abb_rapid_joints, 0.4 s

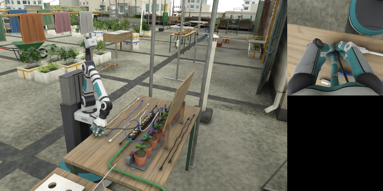R joints 32 8 120 -24 60 -62, 356 -292 20, -27 -25 -93, 68 64 -37, 10, tips 0 -11 140, 10 -2 144, 9 10 143, -11 10 142, -13 -1 145. Torso joints 480. Base. Camera 1269 -1428 983, -38 83 -40, 91 42 3
MoveAbsJ [32.4,7.7,120.2,-24.2,60.1,-61.9], vmax, fine, tool0;
g_MoveTo 10.1;
Set_thumb [0.0,-11.2,140.4];
Set_index [10.2,-2.0,144.4];
Set_middle [8.9,9.7,142.5];
Set_ring [-11.0,10.0,141.7];
Set_little [-12.6,-0.8,145.2];
Set_torso [480.2];
Set_base [0.0,0.0,0.0];

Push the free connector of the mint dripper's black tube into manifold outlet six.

MoveAbsJ [32.4,5.7,118.9,-23.4,63.1,-63.5], vmax, fine, tool0;
g_MoveTo 25.8;
Set_thumb [0.0,12.0,122.2];
Set_index [-32.8,10.0,96.4];
Set_middle [-16.9,-21.1,101.2];
Set_ring [15.9,-18.9,104.8];
Set_little [34.4,6.1,93.2];
Set_base [0.1,0.1,0.0];
